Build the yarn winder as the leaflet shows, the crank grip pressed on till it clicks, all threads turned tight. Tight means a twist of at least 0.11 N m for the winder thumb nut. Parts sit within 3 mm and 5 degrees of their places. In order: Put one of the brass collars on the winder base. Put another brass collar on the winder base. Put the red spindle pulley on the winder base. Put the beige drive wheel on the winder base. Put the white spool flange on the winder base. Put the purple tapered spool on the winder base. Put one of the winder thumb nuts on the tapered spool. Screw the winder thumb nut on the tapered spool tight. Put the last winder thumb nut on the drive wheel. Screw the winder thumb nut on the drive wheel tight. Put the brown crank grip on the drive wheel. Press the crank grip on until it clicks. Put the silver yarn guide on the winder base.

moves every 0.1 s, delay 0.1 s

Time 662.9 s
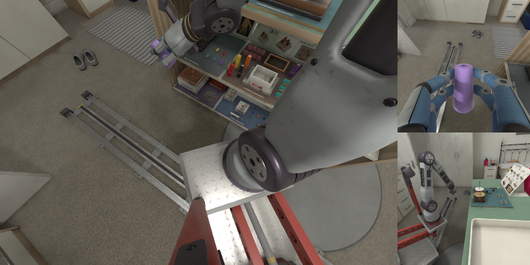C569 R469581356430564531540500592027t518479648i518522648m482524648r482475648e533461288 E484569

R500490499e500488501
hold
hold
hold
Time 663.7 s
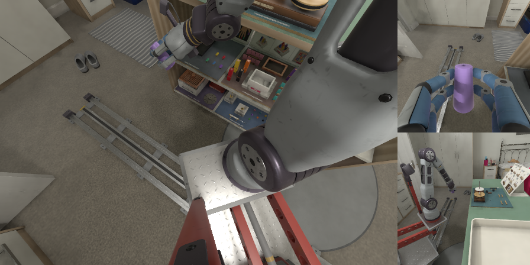C569 R468582356426560531539501592027t518479648i518522648m482524648r482475648e533462290 E484569

R486506512507496515500
R486507511507497516500
R486507511507497517500
R486507511507497517500
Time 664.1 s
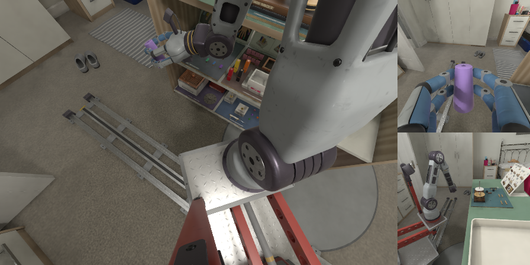C569 R460584361412535532534500594027t518479648i518522648m482524648r482475648e525472314 E484569

R486507512507497516500
R485506512507496516500
R486506511506496516500
R488506509505497513500
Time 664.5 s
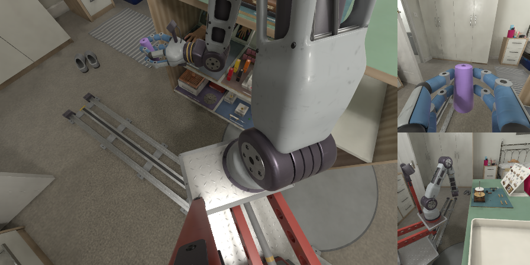C569 R455586366405514530530498595027t518479648i518522648m482524648r482475648e520482329 E484569

R491505507504498510500
R495502504502499506500
hold
hold
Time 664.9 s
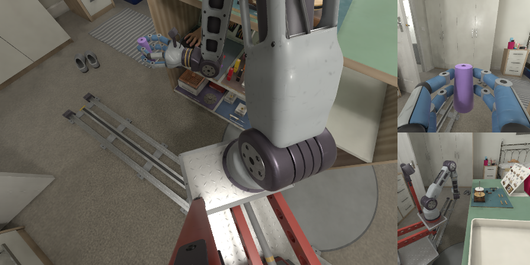C569 R452587368404501528528498596027t518479648i518522648m482524648r482475648e516493340 E484569

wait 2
R500497500e500497501
R500493500e499493501
R500489500e499489502
R500486500e499486502
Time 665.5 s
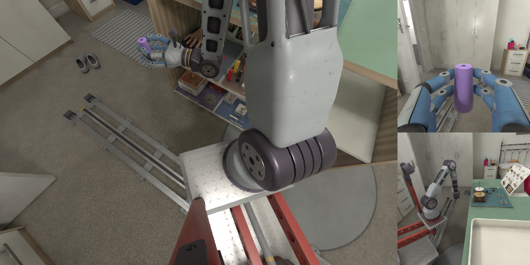C569 R452587368404501528528498596027t518479648i518522648m482524648r482475648e516493340 E484569

R500483500e499483503
R500480500e499480503
R500477500e499477501
R500474500e500475498
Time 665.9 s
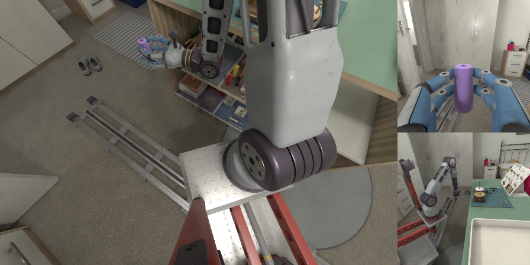C569 R452587367404501528528498596027t518479648i518522648m482524648r482475648e516494340 E484569

R500474500e501475497
R500478500e500478500
R500480500e499480502
R500479500e500479501
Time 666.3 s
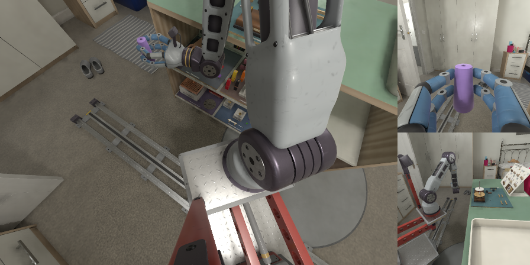C569 R452586366404501528528498596027t518479648i518522648m482524648r482475648e516492338 E484569

R500479499e500480501
R500478499e500478499
R500479500e500479500
R500479500e500479499
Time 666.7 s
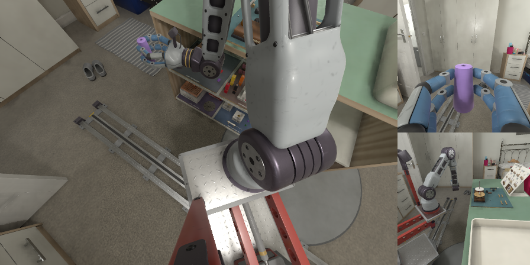C569 R452586366404501528528498596027t518479648i518522648m482524648r482475648e516492338 E484569

R500480500e500480499
R500480500e500480499
R500479500e501479498
R500479499e501479498
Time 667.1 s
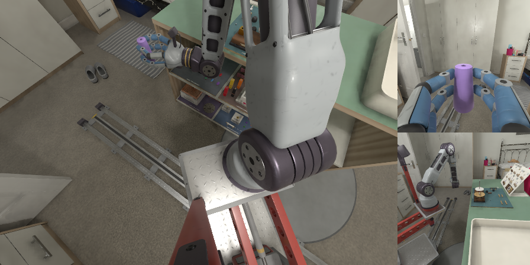C569 R452586367404501528528498596027t518479648i518522648m482524648r482475648e516491339 E484569

R500478499e501479497
R500479499e501479497
R501479500e501480497
R500479500e502479497
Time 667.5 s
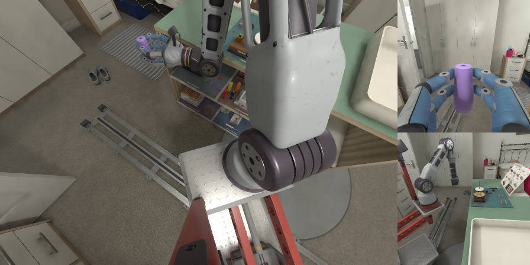C569 R452586368404501528528498596027t518479648i518522648m482524648r482475648e516493339 E484569

R500477500e502478495
R500479500e501480496
R500479499e502480495
R500480499e502481495
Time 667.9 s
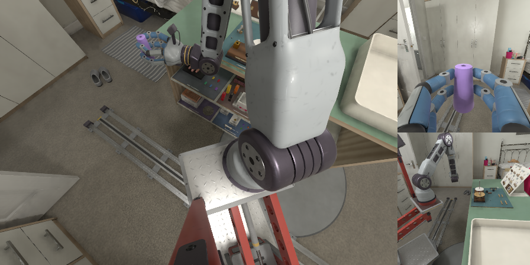C569 R451586370404501528528498596027t518479648i518522648m482524648r482475648e516493339 E484569

R500480500e502481495
R500480500e502481495
R500479499e502480494
R500479499e502481494
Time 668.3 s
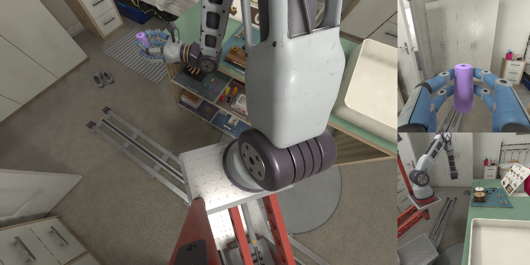C569 R450585372404501528528498596027t518479648i518522648m482524648r482475648e516492339 E484569

R500480500e502481494
R500480500e502481494
R500479500e502481493
R501478500e503480492
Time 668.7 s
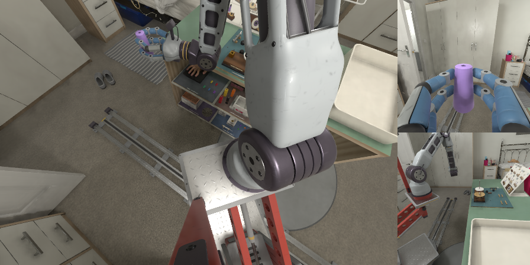C569 R449586376404501528528498596027t518479648i518522648m482524648r482475648e516493340 E484569

R500479500e503481492
R500479500e503481492
R500480500e502482492
R500481501e502483493
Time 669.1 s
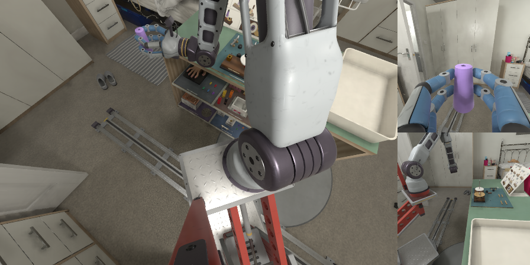C569 R448586380404501528528498596027t518479648i518522648m482524648r482475648e516494341 E484569

R500484501e502486495
R500488501
R500492501e501493496
R499496502
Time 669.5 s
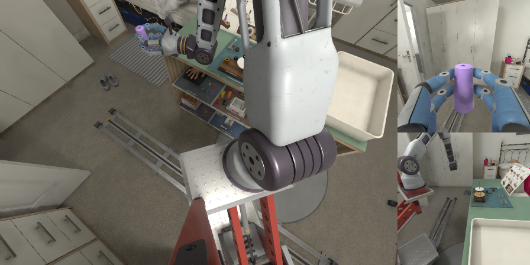C569 R447587384404501528528498596027t518479648i518522648m482524648r482475648e515496343 E484569

hold
hold
hold
hold
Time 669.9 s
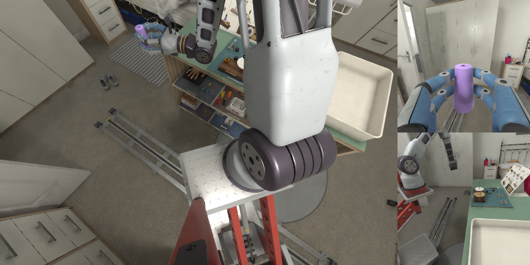C569 R447587385404501528528498596027t518479648i518522648m482524648r482475648e515496343 E484569

hold
B500500495
B500500486
B500500475
B500500464
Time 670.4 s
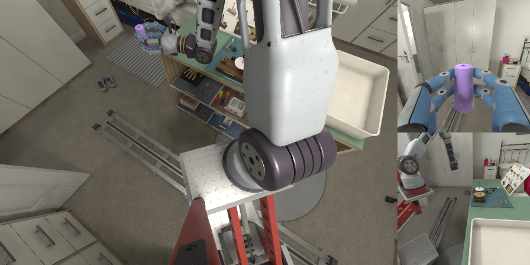C569 R447587385404501528528498596027t518479648i518522648m482524648r482475648e514496342 E484569

B500500454
B500500446
B500500438
B500500432
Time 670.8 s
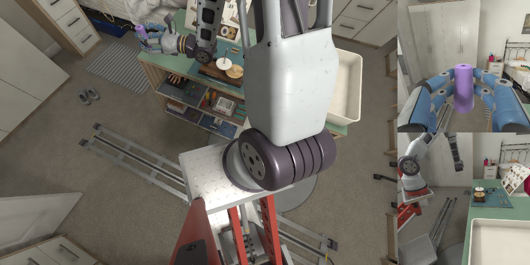C569 R447587385404501528528498596027t518479648i518522648m482524648r482475648e512496342 E484569

B500500427
B500500423
B500500420
B500500420
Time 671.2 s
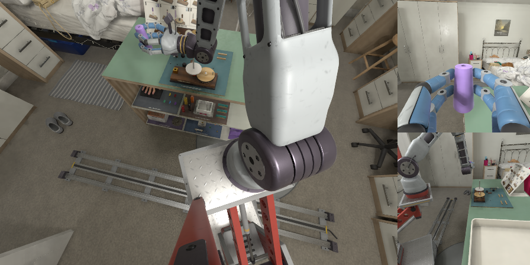C569 R447587385404501528528498596027t518479648i518522648m482524648r482475648e511496341 E484569

B500500421
B500500423
B500500427
B500500433
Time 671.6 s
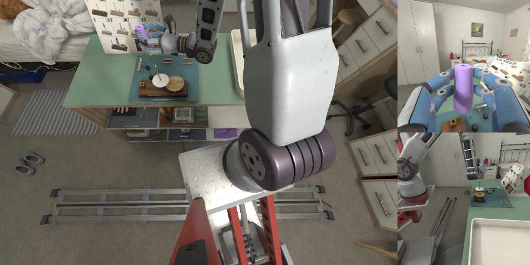C569 R447587385404501528528498596027t518479648i518522648m482524648r482475648e512496341 E484569

B500500440
B500500448
B500500456
B500500466
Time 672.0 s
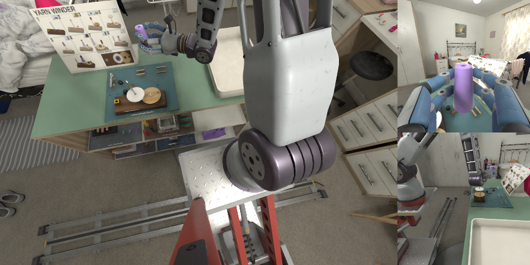C569 R447587385404501528528498596027t518479648i518522648m482524648r482475648e515496343 E484569

B500500477
B500500488
B500503496
B500512500
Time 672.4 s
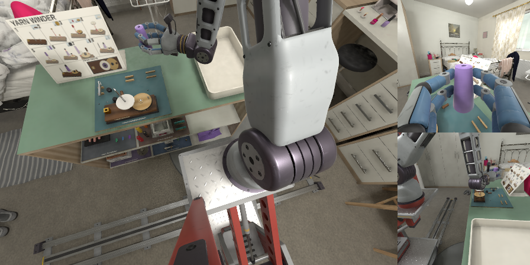C569 R447587385404501528528498596027t518479648i518522648m482524648r482475648e515496343 E484569

B500525501
B500539500
B500550500
B500557500
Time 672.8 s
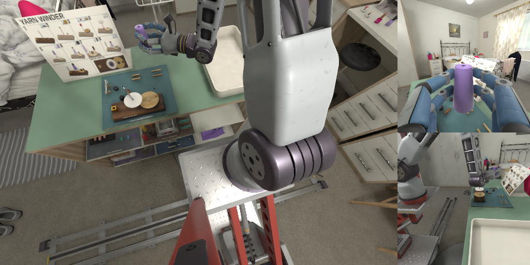C569 R447587385404501528528498596027t518479648i518522648m482524648r482475648e518496343 E484569

B500561500
B500563500
B500562500
B501557500
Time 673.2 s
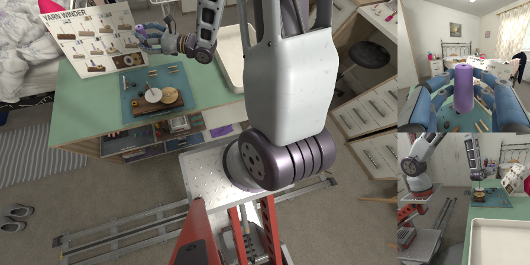C569 R447587385404501528528498596027t518479648i518522648m482524648r482475648e519496343 E484569

B501550500
B500540500
B500528500
B500515500
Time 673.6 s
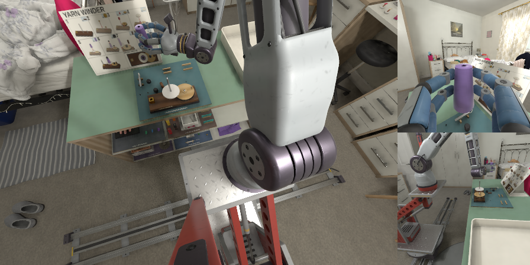C569 R447587385404501528528497596027t518479648i518522648m482524648r482475648e517496343 E484569

hold
hold
hold
hold
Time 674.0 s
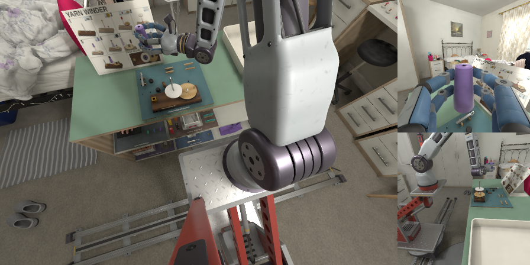C569 R447587385404501528528498596027t518479648i518522648m482524648r482475648e515496343 E484569

hold
E500498
E505482
E513455
E521432
E523426
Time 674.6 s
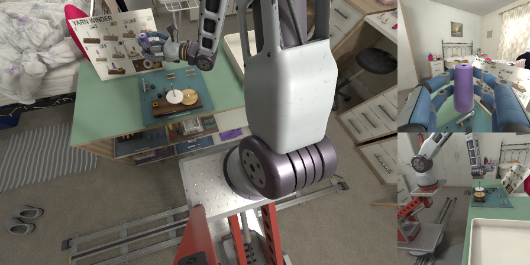C565 R449588385404501530529498596027t518479648i518522648m482524648r482475648e517496341 E485565

E517443
hold
hold
hold
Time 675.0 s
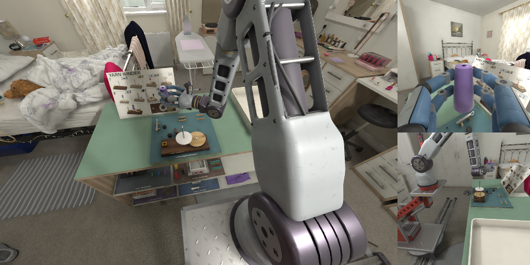C550 R461592384407501537537498593027t518479648i518522648m482524648r482475648e526501335 E490550

hold
hold
hold
R512506486500494500500
R525513472500488500500
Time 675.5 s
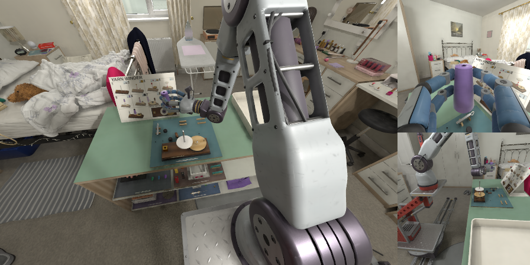C549 R462592384407501537537498593027t518479648i518522648m482524648r482475648e526501335 E490549

R533516466500484500500
R532518464500483500500
R530520467500485500500
R525521472500489500500
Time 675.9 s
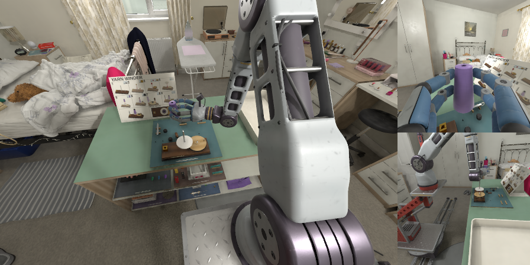C549 R475600368401501515515498599027t518479648i518522648m482524648r482475648e540507342 E490549

R518519481500493500500
R510515489
R504508496
hold
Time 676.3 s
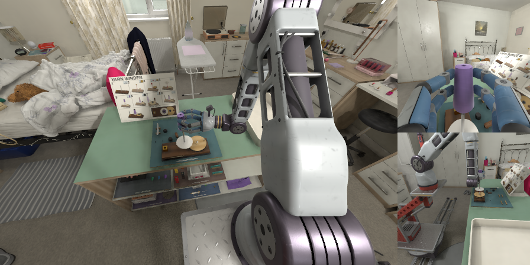C549 R482607361400500507507498600027t518479648i518522648m482524648r482475648e544512346 E490549

hold
hold
R500501500
R499503501
R499505501
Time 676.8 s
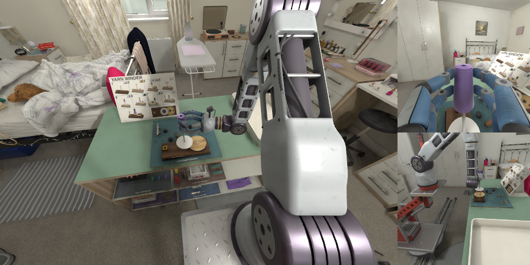C549 R482607361400501507507498600027t518479648i518522648m482524648r482475648e544513346 E490549

R500505500
R500503500
R500503500
R500503500
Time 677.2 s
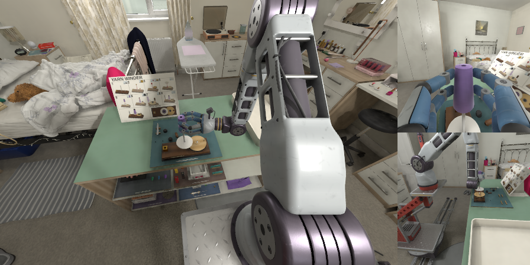C549 R482609361400500507507498600027t518479648i518522648m482524648r482475648e544515347 E490549

R500503500
R500503500
R500503500
R500503500
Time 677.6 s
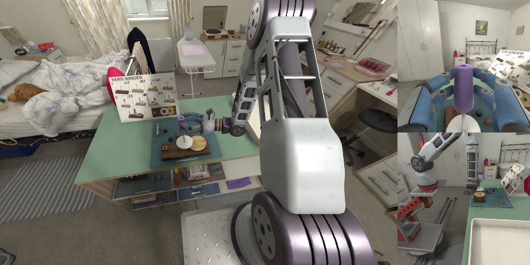C549 R482610361400500507507497600027t518479648i518522648m482524648r482475648e544516348 E490549

hold
hold
hold
R500505500
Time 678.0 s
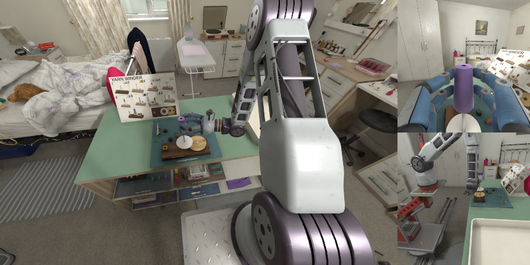C549 R482611361400500507507498600027t518479648i518522648m482524648r482475648e544516348 E490549

R500511500
R500518500
R500524500
R500528500
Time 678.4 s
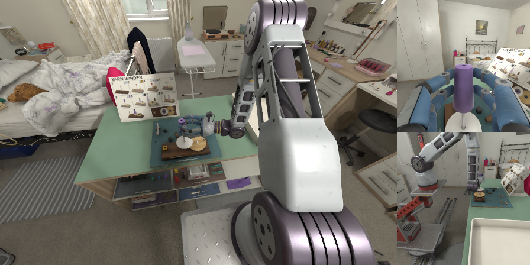C549 R482617361400500507507497600027t518479648i518522648m482524648r482475648e544523352 E490549

R500528500
R500528500
R500526500
R500519500
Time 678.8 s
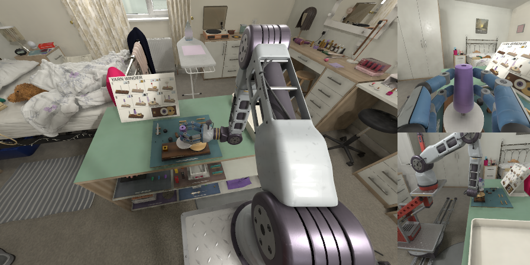C549 R482629361400500507507498600027t518479648i518522648m482524648r482475648e544535357 E490549

R500511500
R500505500
R500502500500500499500
hold
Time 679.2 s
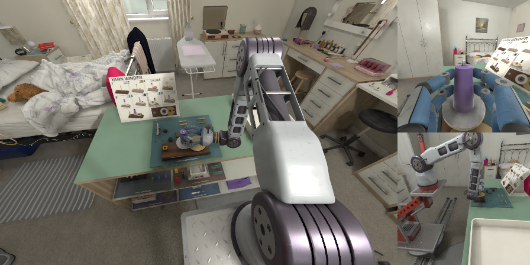C549 R482633361400500507507498600027t518479648i518522648m482524648r482475648e544538358 E490549

hold
Rt500482499i500512500m500512500r500488500
Rt500484499
Rt500483498i500512500m500512500r500487500
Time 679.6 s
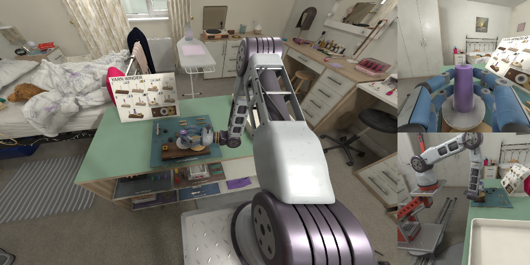C549 R482633361400501507507497600031t518476648i518523648m482525648r482474648e544538358 E490549

Rt500491498i500510499m500510499r500491499
Rt500498500i500504499m500504499r500498499
Rt500503500m500500499r500501499
hold
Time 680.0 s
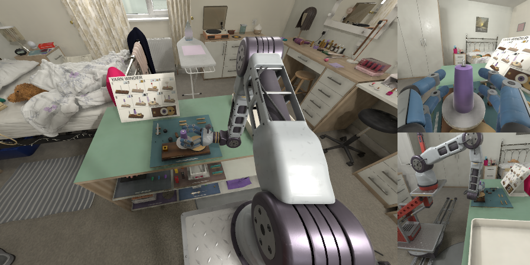C549 R482633361400501507507497600061t518460646i518537648m482538647r482462647e544538358 E490549

Rt500503500i500500499r500502500
Rr500501500
Rt500501500
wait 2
R500490500t500497500i500504500m500503500r500496500
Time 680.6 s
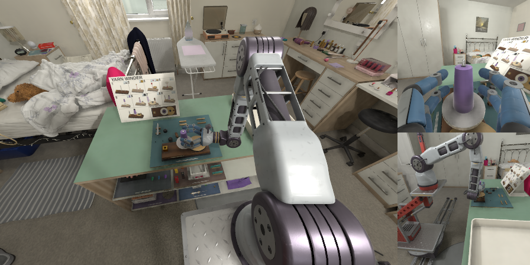C549 R482633361400501507507497600057t518464646i518536647m482537647r482464647e544538358 E490549

R500479500t500495500i500505500m500504500r500495500
R500472500t500496500m500504500
R499471500500501500500
R495467499500505498500
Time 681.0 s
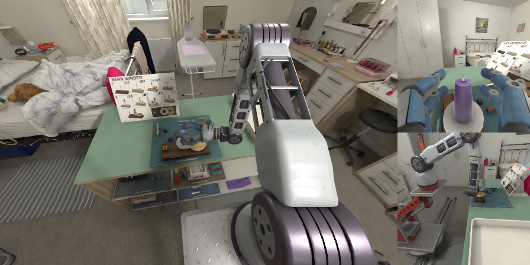C549 R482624361400501507507497600065t518459646i518541647m482540647r482459647e544530355 E490549

R490465500499510495500
R479468504498517491500
R470475510496522488500
R467485516495525487500
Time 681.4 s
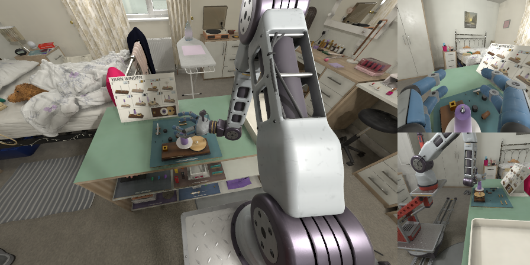C549 R473610364406514530530498595066t518459646i518541647m482541647r482459647e533506341 E490549

R469495520494526487500
R471505521493526488500
R474511520491527488500
R478519518490527489500
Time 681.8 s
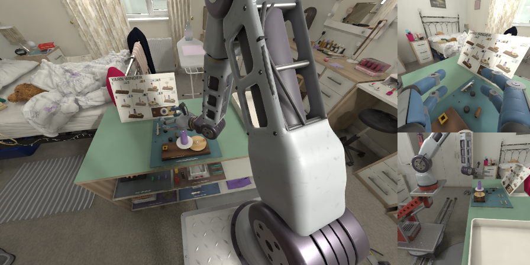C549 R463611372423532556559499581066t518459646i518541647m482541647r482459647e518497329 E490549

R482524513489527490500
R485531511488528490500
R488533509487528491500
R491537508485529493500
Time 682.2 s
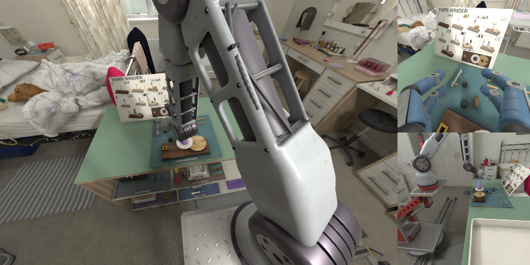C549 R457622379456552573585499552066t518459646i518541647m482541647r482459647e499496318 E490549

R493541507484529495500
R494546506484528496500
R495548505486525497500
R496542503490518499500
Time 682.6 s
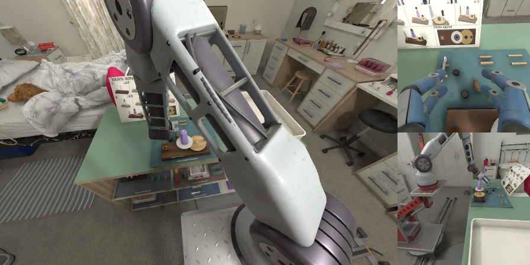C549 R455641382490570570599500514066t518459646i518541647m482541647r482459647e485505315 E490549

R497532502494510499500
R499518501
R500506500499501500500
R501500500
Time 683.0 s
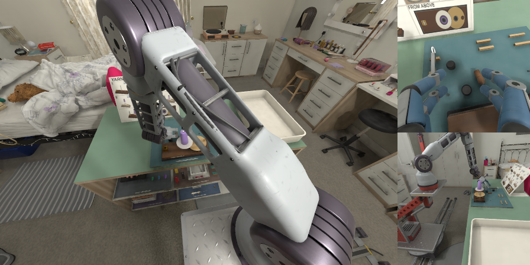C549 R455652382500575566600499500066t518459646i518541647m482541647r482459647e478515319 E490549

hold
hold
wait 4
R503507501t500504500i500496500m500496500r500503500
R505514501t500507500i500493500m500493500r500507500
